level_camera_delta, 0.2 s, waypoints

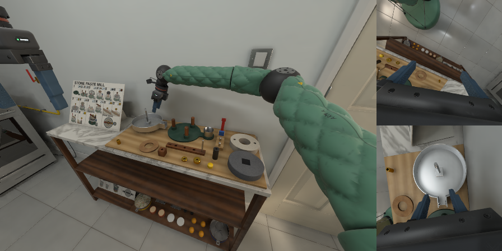R -192 300 703, -34 94 6, 21 1 98, 48. L -321 93 246, 0 100 0, -100 0 6, 110. Camera 446, 0 51 86, 100 0 0

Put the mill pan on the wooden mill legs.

R454486515502508505501 L500500500500500500500
